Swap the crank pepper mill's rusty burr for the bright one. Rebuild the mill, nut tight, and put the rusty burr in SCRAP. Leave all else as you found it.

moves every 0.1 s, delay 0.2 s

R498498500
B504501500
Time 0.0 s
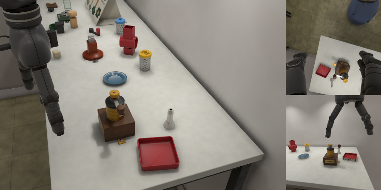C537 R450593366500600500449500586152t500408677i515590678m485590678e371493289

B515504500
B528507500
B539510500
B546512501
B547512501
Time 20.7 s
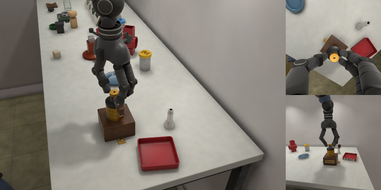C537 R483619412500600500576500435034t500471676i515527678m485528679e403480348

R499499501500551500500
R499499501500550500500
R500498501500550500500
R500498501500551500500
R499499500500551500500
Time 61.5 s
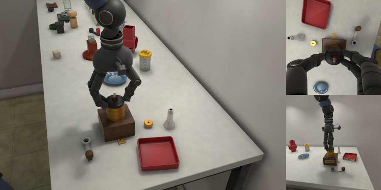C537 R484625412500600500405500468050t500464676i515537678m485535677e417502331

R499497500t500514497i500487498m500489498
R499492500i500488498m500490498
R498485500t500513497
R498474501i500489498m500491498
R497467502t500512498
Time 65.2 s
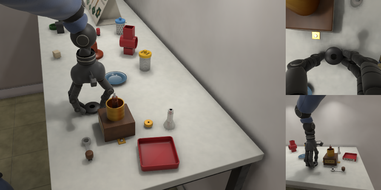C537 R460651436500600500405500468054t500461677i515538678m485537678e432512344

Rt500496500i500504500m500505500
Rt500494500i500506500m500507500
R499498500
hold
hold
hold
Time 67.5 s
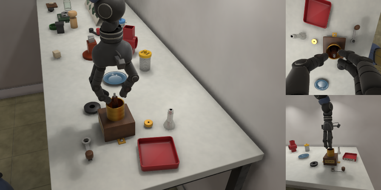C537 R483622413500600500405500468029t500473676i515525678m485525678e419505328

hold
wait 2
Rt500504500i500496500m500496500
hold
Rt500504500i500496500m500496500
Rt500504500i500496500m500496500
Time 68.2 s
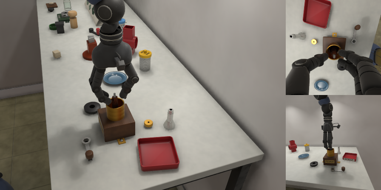C537 R483623413500600500405500469028t500474676i515524678m485525678e419505328

Rt500504500i500496500m500496500
Rt500504500i500496500m500496500
Rt500504500i500496500m500496500
Rt500504500i500495500m500496500
Rt500504500i500495500m500495500
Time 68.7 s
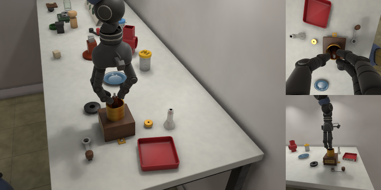C537 R483623413500600500405500468015t500481676i515518678m485518678e419505328

Rt500501500i500501500m500495500
Rt500499500m500495500
Ri500501499m500495500
Rm500495500
Rt500503499i500497499m500499499
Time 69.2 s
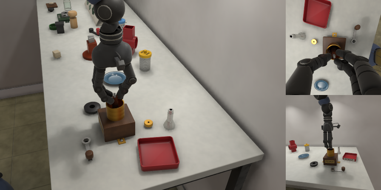C537 R483623413500600500405500468008t500483677i515517678m485512678e419505328

Rt500508497i500493498m500497498
Rt500512496i500490497m500495497
Rt500511496
Ri500490496m500496498
Ri500489496
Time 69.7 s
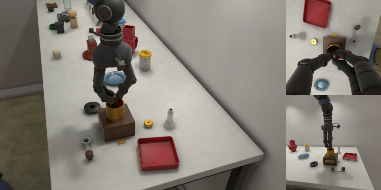C537 R483623413500600500405500468002t500486676i515516678m485506676e419505328

hold
hold
R498493501
R498485501
R498474500
R498464500
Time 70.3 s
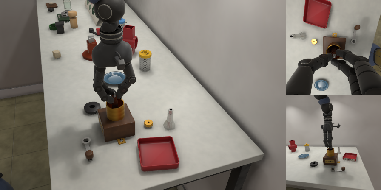C537 R483622413500600500405500468000t500487676i515516678m485503675e419505329

R498455501
R501451499
R511465490i500488496e494491505
R522486480499500501500
R530509474
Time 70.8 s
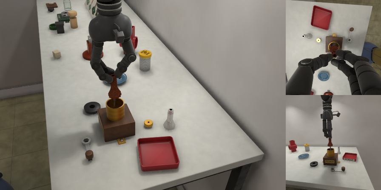C537 R484601413500600500405500468000t500487676i515516678m485503675e412496330

R533522472498500501500
R532528472498500501500
R530529473498500501500
R529530474498500500500
R528530475498500500500e520520506
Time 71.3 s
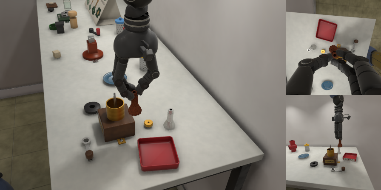C537 R500610398497600499405496469000t500488676i515516678m485503675e416500332

R523527479498500500500e518520505
R518522483
R512517488499500499500
R507512492
R504507496
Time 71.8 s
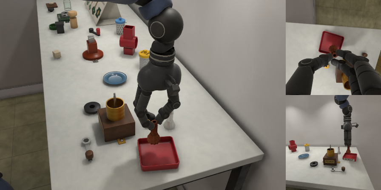C537 R513625386495600496405494469000t500488676i515516678m485503675e424508334

R502504498
R500502500
hold
hold
hold
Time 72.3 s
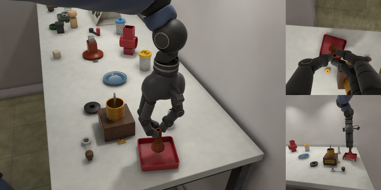C537 R515629384495600496405494469000t500488676i515516678m485503675e426510334

Rt500507497i500487495m500499500
R499498500
R499503500
R498508500
R498510500
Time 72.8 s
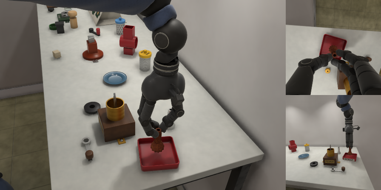C537 R515629384496600496405495469000t500487676i515516678m485503675e426510334

R499510500
R499509500
R498509501
R498505501
hold
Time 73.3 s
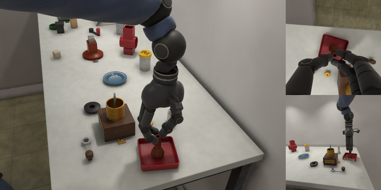C537 R515636384496600495405494469000t500487676i515516678m485503675e428513333

hold
hold
R499499500t500504499i500493498
Rt500500501i500499500
Rt500499500i500501500m500502500
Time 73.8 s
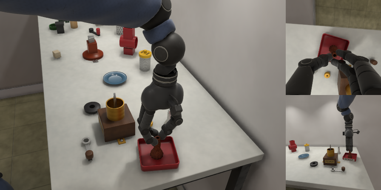C537 R515637384496600496405494469000t500487676i515516678m485503675e428514333

Rt500497499i500503499m500503500
Rt500496499i500504499m500505500
Rt500491500i500508500m500514502
Rt500489501i500509501m500518503
Ri500504500m500515502
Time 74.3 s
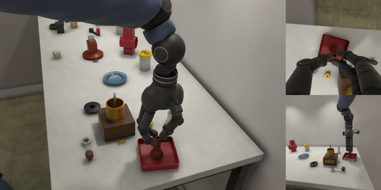C537 R515637384496600495405494469008t500483676i515520678m485506675e428514333

Rm500509502
Rm500505501
hold
hold
R498486501
R500474504
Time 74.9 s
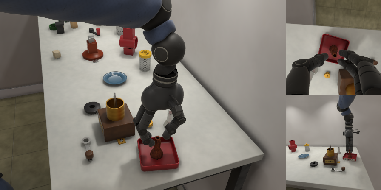C537 R515637384496600496405494469029t500473677i515526678m485525678e428514333

R506473521
R512481539501500499500
R515491549502500498500
R516497549502500498500e516508531
R513500542502500498500
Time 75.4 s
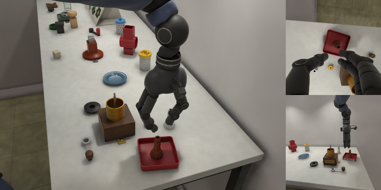C537 R518628393496600496405495469030t500473677i515526678m485525678e429510341

R510502535502500498500
R507503526502500498500
R505503519
R503503511
R501503506
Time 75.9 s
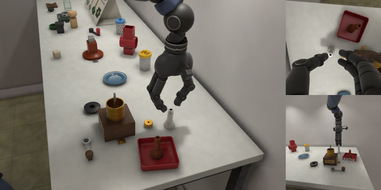C537 R526629413499600499405499469030t500473677i515526678m485525678e435512355

R499502502
hold
hold
hold
R498500500500493500500
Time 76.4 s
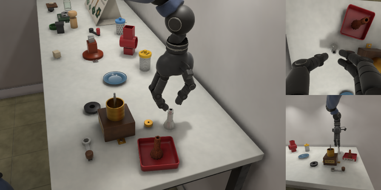C537 R527631417499600500405499469030t500473677i515526678m485525678e437513357

R498502500500487500500
R498503500500485499500e505509497
R497503500501486499500e507513493
R497503499501487500500
R498502500500488500500e504506502
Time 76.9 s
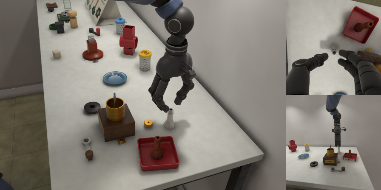C537 R527632417500600500411500455030t500473677i515526678m485525678e437513357

R498502501500490500500
R498503500500491500500
R498503500500492500500
R498502500500494500500
R498503500500495499500
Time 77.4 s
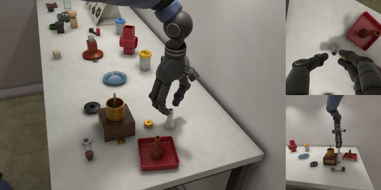C537 R526635416500600500422500437030t500473677i515526678m485525678e437515356

R498503500500496499500
R498503500500497500500
R498502500
hold
R498499500
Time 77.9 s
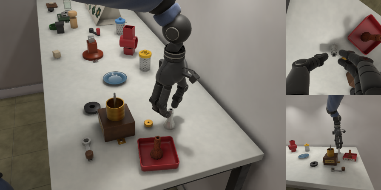C537 R526637416500600500428500430030t500473677i515526678m485525678e437515356

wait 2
Rt500504500i500496500m500496500
Rt500505500i500495500m500495500
Rt500505500i500495500m500495500
Rt500505500i500495500m500495500
Rt500505500i500495500m500495500
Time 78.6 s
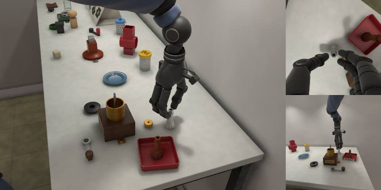C537 R526638416500600500429500430024t500476677i515523678m485522678e437515356

Rt500505500i500495500m500495500
Rt500505500i500495500m500495500
Rt500505500i500495500m500495500
Rt500499500i500500499m500495500
Rt500499500m500495500
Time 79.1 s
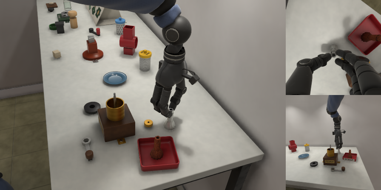C537 R526638416500600500428500430010t500483677i515516678m485515678e437515356

Rm500495500
Rt500506498i500496499m500498499
Rt500510496i500492498m500496497
Rt500513495i500489497m500494496
hold
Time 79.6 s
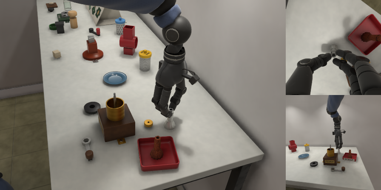C537 R526638416500600500428500430006t500484677i515516678m485508678e437515356

Rt500509496
Rt500508497i500487496m500499500
hold
Ri500487495
R499497500
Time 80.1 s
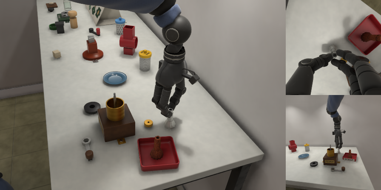C537 R526638416500600500428500430000t500488676i515517678m485503675e437515356

R497487500500501500500
R494475500500502500500e496494499
R484463500499505500500e494495489
R474457499498509500500e492493485
R467456498498511501500e486485487
